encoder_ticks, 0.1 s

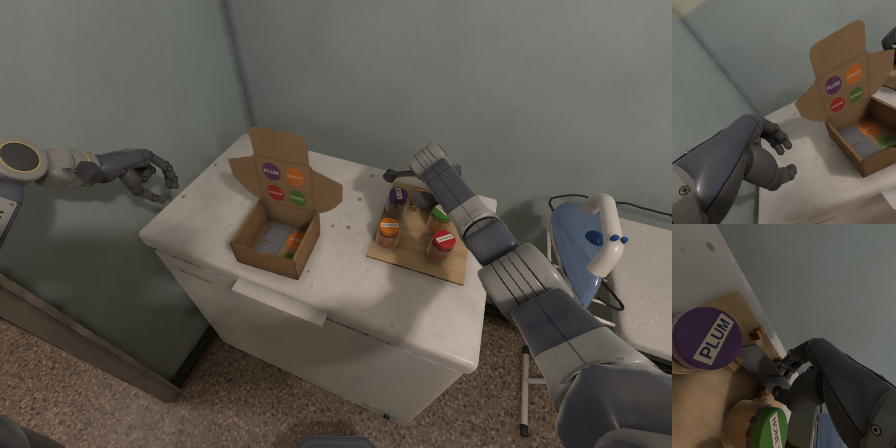R joints 9 61 -45 31 -2 -64 31, 715 -292 58, -11 -41 -91, 96 -27 0, 15, tips 15 32 125, 24 62 126, 6 62 126, -10 41 66, -22 39 59. L joints 68 67 -67 74 89 -62 -21, 587 358 208, 13 -26 -96, -93 31 -21, 22, tips 15 -28 124, 24 -66 125, 6 -65 125, -10 -40 66, -22 -39 60. Torso joints 651. Base. Head 0 49. Camera 112 1 658, 65 0 -76, 0 -100 0
2153,2748,1538,2397,2029,1324,2395,15,15,32,125,24,62,126,6,62,126,-10,41,66,-22,39,59,2817,2812,1288,2893,3064,1348,1804,22,15,-28,124,24,-66,125,6,-65,125,-10,-40,66,-22,-39,60,651,0,0,2048,2048,2611

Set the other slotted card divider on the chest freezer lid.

2154,2747,1538,2400,2029,1323,2395,6,15,37,125,24,56,126,6,56,126,-10,40,65,-22,39,59,2817,2812,1288,2893,3064,1348,1804,22,15,-28,124,23,-65,125,6,-65,125,-10,-40,66,-21,-39,60,651,0,0,2048,2049,2610
